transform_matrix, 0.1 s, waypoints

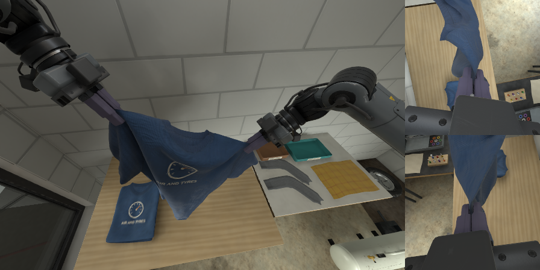R 490 -197 668, -8 72 -69, 99 10 0, 6. L 502 144 830, -17 -44 -88, -94 35 0, 6. Base. Head -8 48. Camera 238 -11 1038, 66 -9 -74, -14 -99 0
right matrix: -0.068 0.995 -0.078 0.490 0.689 0.104 0.717 -0.197 0.721 -0.005 -0.693 0.668; gripper: 0.006
left matrix: -0.309 -0.937 -0.166 0.502 -0.827 0.350 -0.440 0.144 0.470 0.001 -0.883 0.830; gripper: 0.006
base: 0.000 0.000 0.000
head: -0.141 0.839

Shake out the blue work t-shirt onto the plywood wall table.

right matrix: -0.060 0.996 -0.064 0.506 0.722 0.088 0.686 -0.198 0.689 -0.005 -0.725 0.725; gripper: 0.000
left matrix: -0.159 -0.983 -0.087 0.510 -0.852 0.181 -0.491 0.170 0.498 -0.003 -0.867 0.813; gripper: 0.007
head: -0.142 0.842
